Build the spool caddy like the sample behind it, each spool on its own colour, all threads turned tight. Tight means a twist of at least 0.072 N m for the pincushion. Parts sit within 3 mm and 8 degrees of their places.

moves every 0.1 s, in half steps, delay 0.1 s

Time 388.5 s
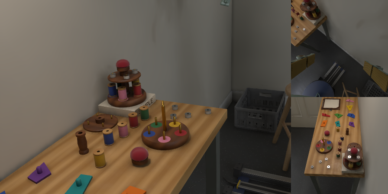C523 R568549591469595501494497600176e648366571

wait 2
R500500498500496500500
R497502494502492500500
R495504488504488500500
R492506485506482497500
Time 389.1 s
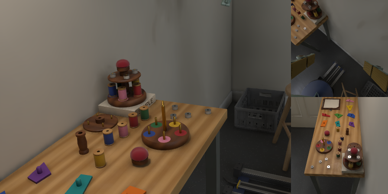C523 R568550590469595501490496599176e648366571

R490506483506476497500
R488508479506470497500
R485508473508464497500
R485510467510460497500
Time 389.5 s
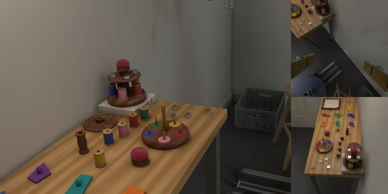C523 R566551586471596499472492596176e646367569

R484512465510456497500
R484514463510450497500
R482514462512444495500
R481514458514440495500
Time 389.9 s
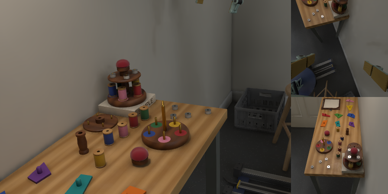C523 R563554579474597498442486580176e641369566

R481518454514436497500
R483520454514434497500
R481520452515430494500
R481520450515426494500
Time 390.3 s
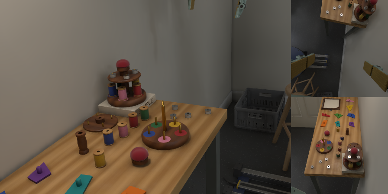C523 R559558570479598497412482543176e635372562

R481522450515422494500
R483522452515420494500
R481522450517416494500
R481524452519414494500
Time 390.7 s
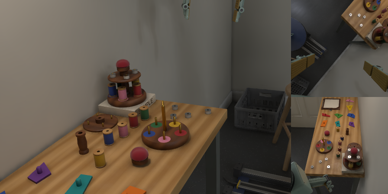C523 R555562560485599499402485486176e628376555

R479522452519414494500
R479524452519412494500
R475524452519410492500
R475524452521410492500
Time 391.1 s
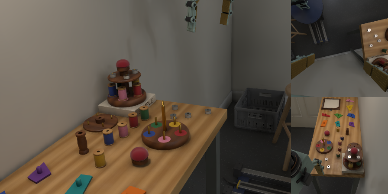C523 R551567550489599505430496429176e621380547

R471522453521408492500
R469520451521408492500
R467518451523408492500
R465518449523410492500
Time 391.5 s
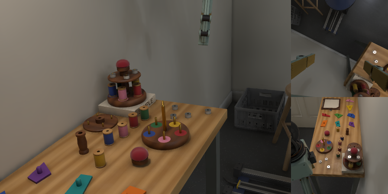C523 R545571540490598514490513401176e614386536

R461516450525410491500
R457516450525412491500
R456514446527414491500
R456510444527416491500
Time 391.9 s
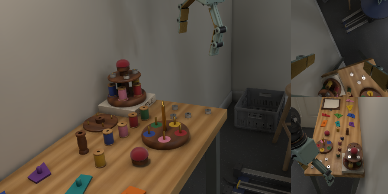C523 R537575530485596523552528419176e609391524

R454508441527416491500
R453508439527418493500
R453508437527422493500
R453504435528426495500
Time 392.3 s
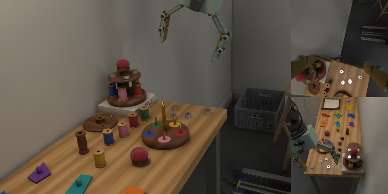C523 R527577518476592531589533470176e606397512

R455504434528430495500
R457502432528432495500
R459500432526436495500
R461500432526440497500
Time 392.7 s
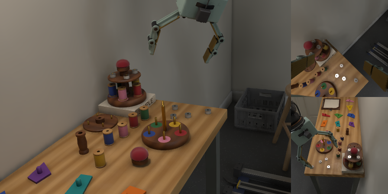C523 R518578504465587534593528524176e605402500

R463498434524444499500
R467498435524448499500
R471500439522454500500
R474500442520458500500
